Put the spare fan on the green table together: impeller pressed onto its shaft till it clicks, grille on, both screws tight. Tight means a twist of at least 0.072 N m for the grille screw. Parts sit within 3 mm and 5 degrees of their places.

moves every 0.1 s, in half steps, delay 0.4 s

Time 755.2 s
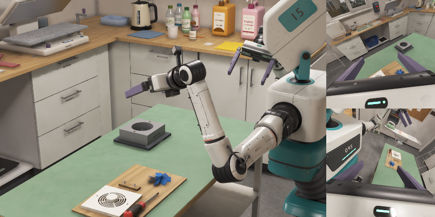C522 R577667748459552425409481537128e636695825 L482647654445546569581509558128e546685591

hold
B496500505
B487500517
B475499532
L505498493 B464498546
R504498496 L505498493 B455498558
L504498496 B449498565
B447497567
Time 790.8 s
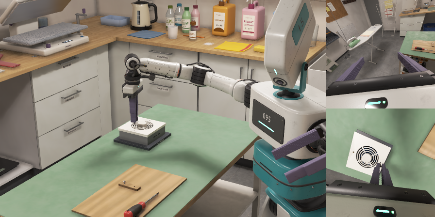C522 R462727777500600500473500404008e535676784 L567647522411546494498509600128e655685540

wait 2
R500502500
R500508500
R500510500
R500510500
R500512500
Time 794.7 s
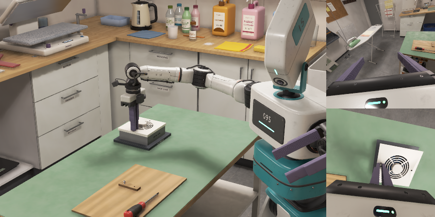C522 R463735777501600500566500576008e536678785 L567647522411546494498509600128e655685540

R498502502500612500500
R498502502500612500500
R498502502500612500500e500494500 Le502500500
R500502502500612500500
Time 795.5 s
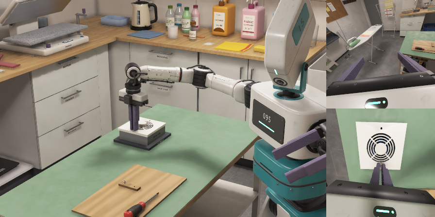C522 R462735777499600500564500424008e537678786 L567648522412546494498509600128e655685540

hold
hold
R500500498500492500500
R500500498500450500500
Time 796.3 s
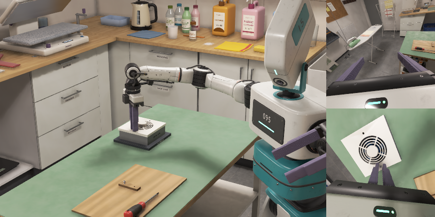C522 R462736777500600500555500416014e536678785 L567647522412546494498509600128e655685540

R500500500500384500500
R500500500500384500500
R500500500500384500500
R500500500500384500500
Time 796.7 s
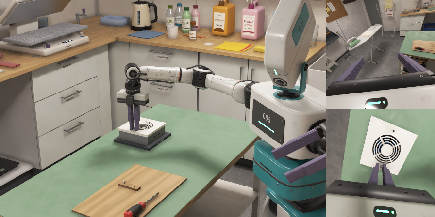C522 R462736777500600500599500488014e536678785 L567647522412546494498509600128e655685540

R500500500500384500500e502494504
R500500500500384500500
R500498500498384500500
R500500500498384500500
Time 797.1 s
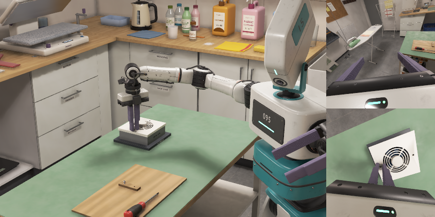C522 R462736777500600500572500570014e536679785 L567647522412546494498509600128e655685540

R500500500500384500500
R500500500500384500500
R500500498500384500500
R500500500500384500500
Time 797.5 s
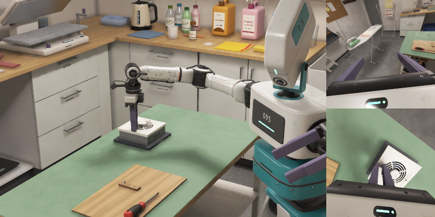C522 R462735777500600500491500600014e536678785 L567647522412546494498509600128e655685540

R500500500500384500500
R500500500500384500500
R500500500500384500500e500492502 Le502500500
R500500500500384500500
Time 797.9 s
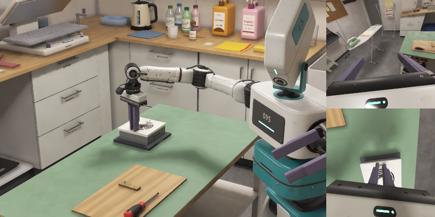C522 R462735777500600500417500555014e536678785 L567647522412546494498509600128e655685540

R498498500500384500500
R500500500500384500500
R500502500500384500500
R500500502500384500500
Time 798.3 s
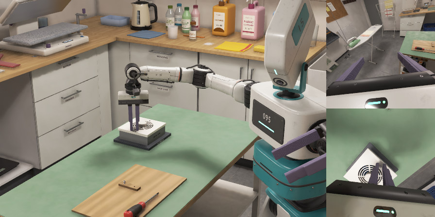C522 R462735777500600500405500470014e536677785 L567647522411546494498509600128e655685540

R500500500500392500500
R500500500500432500500
hold
hold
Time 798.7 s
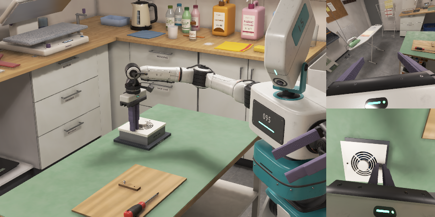C522 R462735777500600500464500407014e537678786 L567647522411546494498509600128e655684540

hold
R500500500500500500486
hold
hold
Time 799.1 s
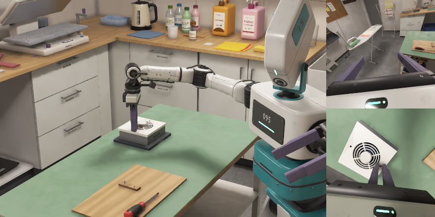C522 R462735777500600500493500400014e536678785 L567647522412546494498509600128e655684540

hold
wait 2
R500500500502526500500
R500500500502574500500
R500500500500606500500
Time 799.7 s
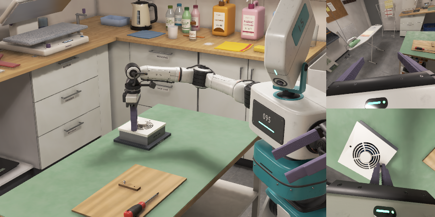C522 R462735777500600500493499400008e536678785 L567647522412546494498509600128e655685540

R500500500500614500500
R500500500500616500500
R500500500500616500500e500494500 Le500502500
R500500500500616500500
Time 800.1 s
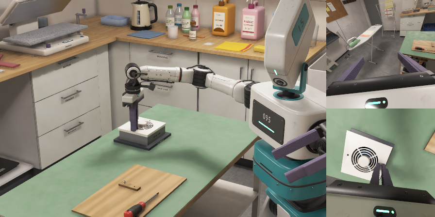C522 R462735777500600500447500415008e536678785 L567647522412546494498509600128e655685540

R500500500498616500500
R498500500500616500500
R498500500500616500500
R498500500500616500500
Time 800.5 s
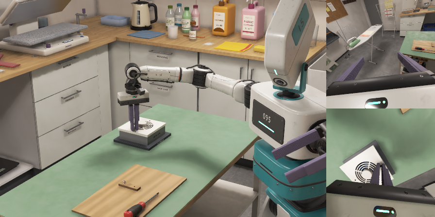C522 R462735777500600500401500487008e536677785 L567647522412546494498509600128e655685540

R498500500500616502500
R498500500500616502500
R498500500500616500500
R498500500500616500500
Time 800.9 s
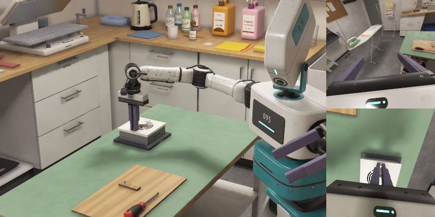C522 R462736777501600500428500569008e536678785 L567647522412546494498509600128e655685540

R498500500500616500500e500496502
R498500500502618500500
R498500500502618500500
R498500502500616502500
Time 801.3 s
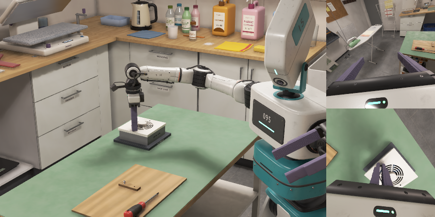C522 R462736777500600500508500600008e536679785 L567647522411546494498509600128e655685540

R498500502500616502500
R498500502502616500500
R498500502502616500500
R498500502500616500500
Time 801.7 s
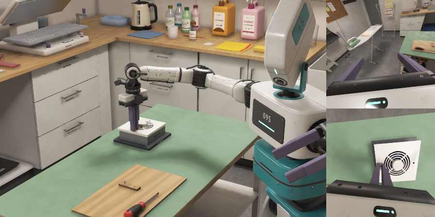C522 R462736777500600499583500556008e536678785 L567647522412546494498509600128e655685540

R498500502500616500500e500494500 Le502500500
R498500502500616500500
R500500502500616500500
R500500502500590500510
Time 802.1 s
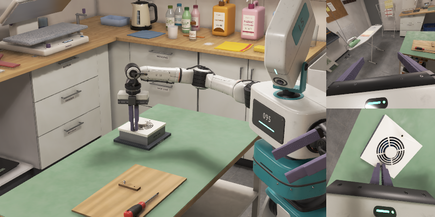C522 R462736777500600500596500470008e536679785 L567648522412546494498509600128e655685540

R500500502500542500506
hold
hold
R500500500500500500500
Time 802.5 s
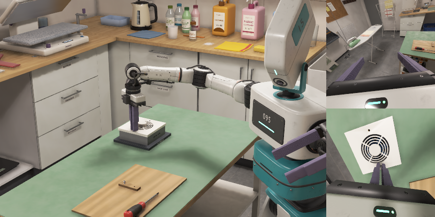C522 R462736777500600500544500410008e537678786 L567647522412546494498509600128e655684540

hold
R500500498500474500500
R500500500500426500500
R500500500500394500500
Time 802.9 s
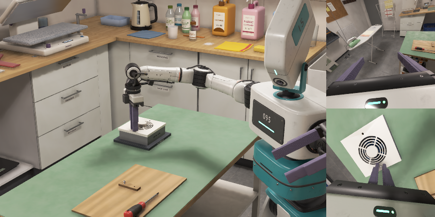C522 R462736778500600500540500408014e537678786 L567647522412546494498509600128e655684540

R500500500500384500500
R500500500502384500500
R500500500502384500500
R500500498500384500500
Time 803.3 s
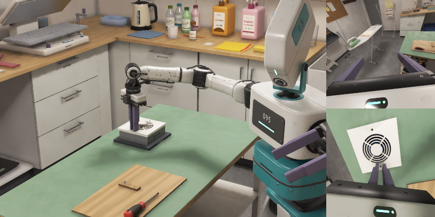C522 R462736778500600500578500437014e536678785 L567647522412546494498509600128e655684540

R500500500500384500500
R500500500500384500500e500494502
R500500500500384500500
R500500500500384500500
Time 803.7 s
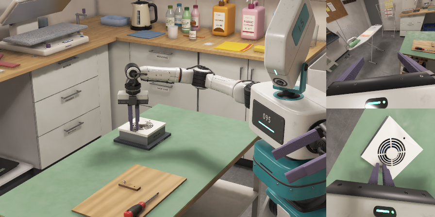C522 R462736777500600500598500521014e536679785 L567647522412546494498509600128e655684540

R500500500500384500500
R500500500500384500500
R500500500500384500500
R500500500500384500500
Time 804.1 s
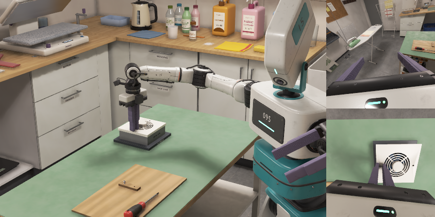C522 R462736777500600500545500589014e536678785 L567647522411546494498509600128e655684540

R500500500500384500500
R500500500500384500500
R500500500500384500500
R500500500500384500500e500492500 Le502500500
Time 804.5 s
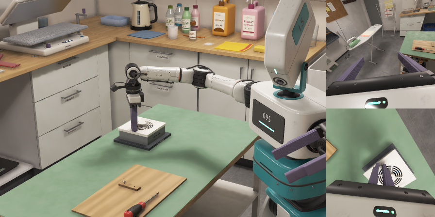C522 R462736777500600500458500591014e536678785 L567647522412546494498509600128e655684540

R500500500500384500500 Le492502497
R500498500500384500500
R500500500500384498500
R500500500500384498500
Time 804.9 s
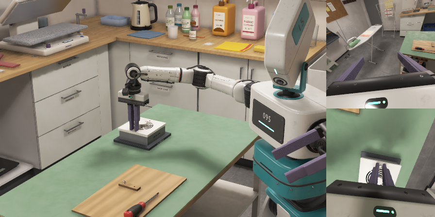C522 R462736777500600500403500525014e537678786 L567648522412546494498509600128e656684540

R500500500500384500500
R500500500500384502500
R500500500500384500500
R500500500500410500500
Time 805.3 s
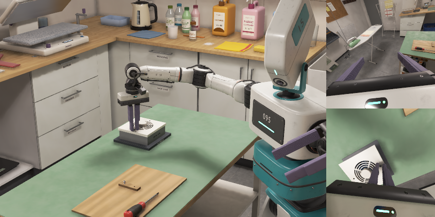C522 R462736777500600500420500440014e536678785 L567647522412546494498509600128e654685540

R500500500500458500500
hold
hold
R498500500500500500486
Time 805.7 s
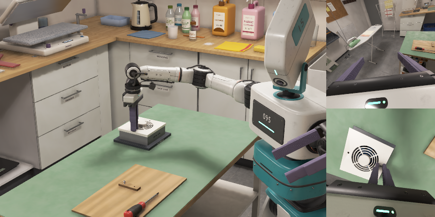C522 R462735777500600500488500401014e536678785 L567647522412546494498509600128e654685540

hold
hold
hold
R500500500500508500500
R500500500502550500500
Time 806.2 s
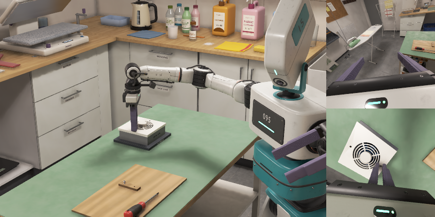C522 R462735777500600500493500400010e536678785 L567647522412546494498509600128e654685540

R500500500502594500500
R500500500500612500500e502494502
R500500500500614500500
R500500500500616500500
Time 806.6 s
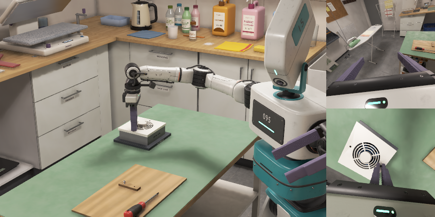C522 R462735777500600500485500401008e536678785 L567647522412546494498509600128e654685540

R500500500500616500500
R500500500500616500500
R500500498500616500500
R498500498500616500500
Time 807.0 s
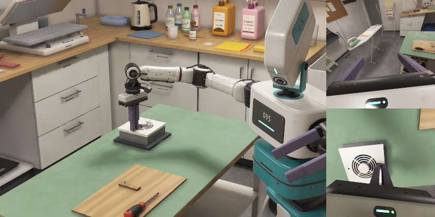C522 R462736778500600500416500446008e536678785 L567647522411546494498509600128e654685540

R498500498500616500500
R498500500500616502500
R498500500500616502500
R498500500500616502500e502494502 Le500500498
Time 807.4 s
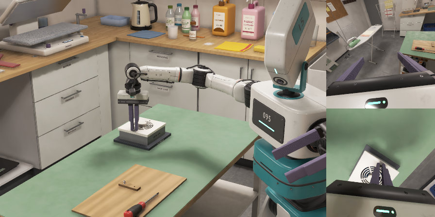C522 R462736778500600500405500531008e536678785 L567647522412546494498509600128e654685540

R496500500500616500500
R496500500500616500500
R496500500500616502500
R496500500502616502500
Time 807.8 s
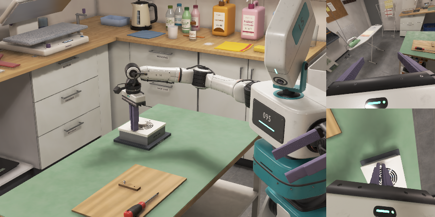C522 R463736777500600500465500594008e536678785 L567647522412546494498509600128e654685540

R496500502502618502500
R496500502502618502500
R498500502500616500500
R498500502500616500500
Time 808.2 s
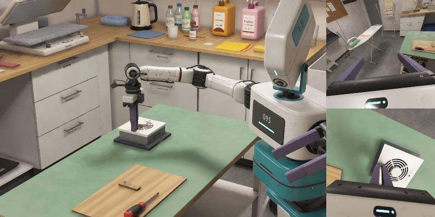C522 R463736777500600499550500586008e536678785 L567647522411546494498509600128e654685540

R498500502502616500500
R498500502502616500500e500496502
R498500502502616500500
R500500502500616500500
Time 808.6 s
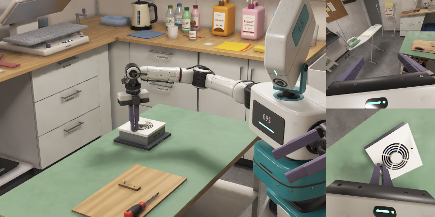C522 R462736777500600499599500514008e536679785 L567647522411546494498509600128e654685540

R500500502500608500510
R500500502500568500506
hold
hold
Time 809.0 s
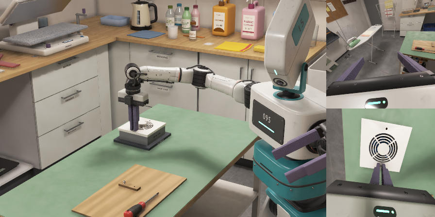C522 R462736777500600500573500432008e536678785 L567647522411546494498509600128e654685540

R500500500500492500500
R500500500500450500500
R500500500500406500500
R500500498500388500500
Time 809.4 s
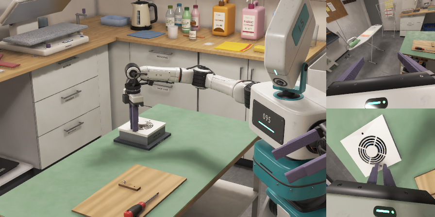C522 R462736777500600500540500408017e536678785 L567647522412546494498509600128e654685540

R500500498500384500500
R500500500500384500500
R500500502500384500500e500494502
R500500500500384502500
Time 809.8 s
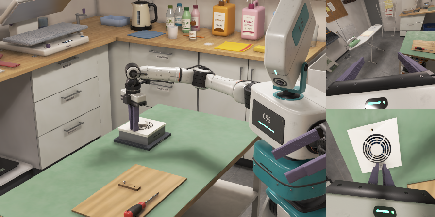C522 R462736777500600500578500437014e536679785 L567647522412546494498509600128e654685540

R500500500500384502500
R500500500500384500500
R500500500500384500500
R500500500500384500500
